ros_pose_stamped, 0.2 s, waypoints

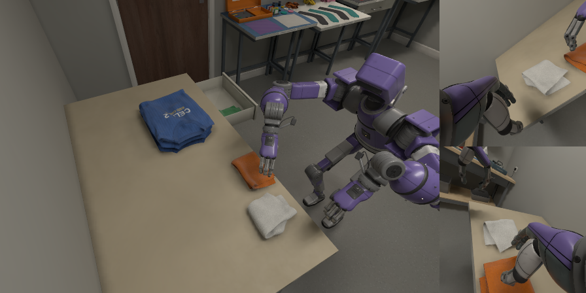R 666 -12 901, 1 10 -99, 69 72 8, 62, tips 15 11 124, 21 90 126, 4 85 125, -12 85 122. L 604 267 933, 0 0 -100, -100 0 0, 42, tips 15 -18 124, 21 -75 126, 4 -76 125, -13 -76 122. Base. Camera 1166 446 1697, -34 -59 -73, -87 48 2
right_pose: {position: {x: 0.6660, y: -0.0120, z: 0.9014}, orientation: {x: -0.369, y: -0.928, z: -0.049, w: 0.012}}
right_gripper: {position: 0.0616}
right_thumb: {thumb_x: 0.0153, thumb_y: 0.0110, thumb_z: 0.1245}
right_index: {index_x: 0.0207, index_y: 0.0899, index_z: 0.1260}
right_middle: {middle_x: 0.0042, middle_y: 0.0854, middle_z: 0.1252}
right_ring: {ring_x: -0.0124, ring_y: 0.0849, ring_z: 0.1216}
left_pose: {position: {x: 0.6040, y: 0.2666, z: 0.9327}, orientation: {x: -0.708, y: 0.706, z: -0.001, w: 0.002}}
left_gripper: {position: 0.0419}
left_thumb: {thumb_x: 0.0151, thumb_y: -0.0184, thumb_z: 0.1243}
left_index: {index_x: 0.0208, index_y: -0.0749, index_z: 0.1256}
left_middle: {middle_x: 0.0038, middle_y: -0.0757, middle_z: 0.1254}
left_ring: {ring_x: -0.0127, ring_y: -0.0763, ring_z: 0.1217}
base: {forward: 0.0000, left: 0.0000, turn_left: 0.000}

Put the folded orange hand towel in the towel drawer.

right_pose: {position: {x: 0.6743, y: -0.0263, z: 0.8993}, orientation: {x: -0.437, y: -0.899, z: -0.033, w: 0.011}}
right_gripper: {position: 0.0519}
right_thumb: {thumb_x: 0.0153, thumb_y: 0.0150, thumb_z: 0.1245}
right_index: {index_x: 0.0207, index_y: 0.0809, index_z: 0.1250}
right_middle: {middle_x: 0.0042, middle_y: 0.0804, middle_z: 0.1252}
right_ring: {ring_x: -0.0124, ring_y: 0.0799, ring_z: 0.1216}
left_pose: {position: {x: 0.6040, y: 0.2667, z: 0.9326}, orientation: {x: -0.708, y: 0.706, z: -0.001, w: 0.001}}
left_gripper: {position: 0.0420}
left_thumb: {thumb_x: 0.0153, thumb_y: -0.0183, thumb_z: 0.1243}
left_index: {index_x: 0.0207, index_y: -0.0750, index_z: 0.1256}
left_middle: {middle_x: 0.0039, middle_y: -0.0758, middle_z: 0.1253}
left_ring: {ring_x: -0.0128, ring_y: -0.0768, ring_z: 0.1217}
base: {forward: 0.0001, left: 0.0000, turn_left: 0.000}
